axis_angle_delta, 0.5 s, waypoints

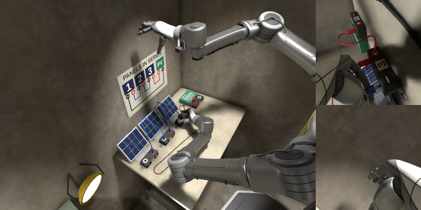R 787 162 594, 73 17 -66, 61 28 74, 104, tips 9 -10 133, 25 112 135, 7 113 135, -11 113 131. L 716 61 64, 78 51 -36, -54 84 1, 1, tips 18 -38 122, 19 -63 124, 7 -48 68, -11 -47 60. Base. Camera 124 628 915, 61 -43 -66, -64 -76 -10

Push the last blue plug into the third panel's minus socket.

right position: 0.0 0.0 0.0; rotation: 0.65 0.76 0.07 0.1; thumb: 0.0 0.0 0.0; index: 0.0 0.0 0.0; ring: 0.0 0.0 0.0
left position: -0.2 -0.2 -0.6; rotation: -0.79 0.62 0.00 1.2; gripper: 0.0; thumb: 0.1 -1.4 -0.5; index: 0.2 1.4 -0.7; middle: 0.0 0.0 0.0; ring: 0.0 0.1 0.0
base: 0.0 0.0 0.0
